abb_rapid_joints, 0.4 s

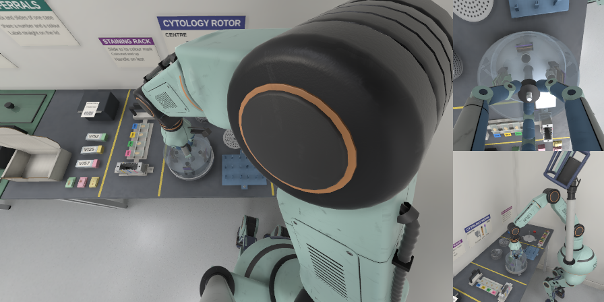R joints -60 29 99 -11 50 -93, 237 437 127, -1 -2 -100, -94 34 0, 26, tips 0 -21 146, 19 10 147, -18 11 146. Torso joints 246. Base. Head 17 66. Camera 31 227 671, 39 12 -91, 28 -96 0
MoveAbsJ [-60.3,28.6,98.7,-10.9,50.0,-92.9], vmax, fine, tool0;
g_MoveTo 26.0;
Set_thumb [0.0,-20.5,146.2];
Set_index [18.6,10.5,146.7];
Set_middle [-18.1,10.9,145.8];
Set_torso [246.4];
Set_base [0.0,0.0,0.0];
Set_head [16.5,65.9];

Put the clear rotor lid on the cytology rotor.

MoveAbsJ [-60.3,28.7,98.9,-10.9,49.8,-92.8], vmax, fine, tool0;
g_MoveTo 35.6;
Set_thumb [0.0,-26.7,146.4];
Set_index [23.8,13.1,147.0];
Set_middle [-22.9,13.4,146.1];
Set_base [-0.2,0.1,0.0];
